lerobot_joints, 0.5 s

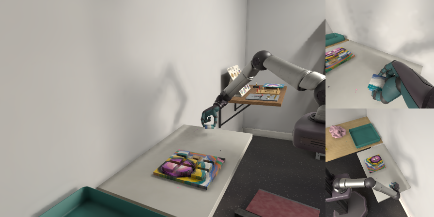R joints 19 70 -2 60 -121 -72 108, 632 -16 59, -38 54 -75, 82 58 1, 29, tips 15 16 124, 16 76 126, 6 44 68, -10 40 61, -21 40 55. Torso joints 694. Camera -71 1071 524, 68 -68 -26, -72 -69 -6
{"j1.pos": 18.9, "j2.pos": 69.8, "j3.pos": -1.8, "j4.pos": 60.2, "j5.pos": -121.0, "j6.pos": -72.2, "j7.pos": 108.1, "grip.pos": 30, "thumb_x.pos": 15.0, "thumb_y.pos": 16.2, "thumb_z.pos": 124.5, "index_x.pos": 15.8, "index_y.pos": 75.9, "index_z.pos": 125.6, "middle_x.pos": 6.3, "middle_y.pos": 43.7, "middle_z.pos": 68.1, "ring_x.pos": -9.6, "ring_y.pos": 40.3, "ring_z.pos": 60.6, "little_x.pos": -21.1, "little_y.pos": 39.6, "little_z.pos": 55.1, "t1.pos": 693.6}

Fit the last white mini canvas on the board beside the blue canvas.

{"j1.pos": 22.8, "j2.pos": 55.8, "j3.pos": 14.6, "j4.pos": 103.2, "j5.pos": -75.0, "j6.pos": -38.9, "j7.pos": 82.9, "grip.pos": 14, "thumb_x.pos": 16.0, "thumb_y.pos": 31.1, "thumb_z.pos": 122.4, "index_x.pos": 17.0, "index_y.pos": 61.3, "index_z.pos": 123.3, "middle_x.pos": 6.3, "middle_y.pos": 43.7, "middle_z.pos": 64.1, "ring_x.pos": -9.5, "ring_y.pos": 41.2, "ring_z.pos": 56.6, "little_x.pos": -21.1, "little_y.pos": 40.6, "little_z.pos": 52.4, "t1.pos": 694.4}
